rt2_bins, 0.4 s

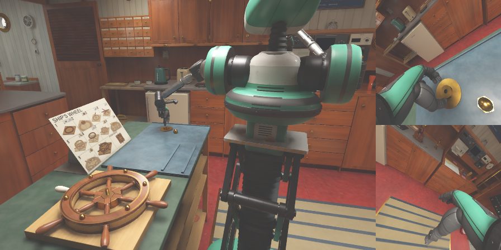R 596 14 471, 0 0 -100, 100 0 0, 96, tips 15 -12 123, 21 106 124, 4 106 125, -13 107 122, -28 104 102. L 370 690 60, 0 0 -100, -94 -33 0, 49, tips 15 -15 124, 24 -79 125, 6 -78 125, -10 -40 66, -21 -39 60. Base. Camera -876 -70 558, 85 40 -34, 42 -91 -2

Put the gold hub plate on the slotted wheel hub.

0 128 128 128 128 128 128 0 128 128 128 128 128 128 128 128 128 128 128 128 128 128 128 129 128 109 128 128 128 125 128 128 128 128 128 128 128 128 128 128 128 128 128 128 128 128 128 128
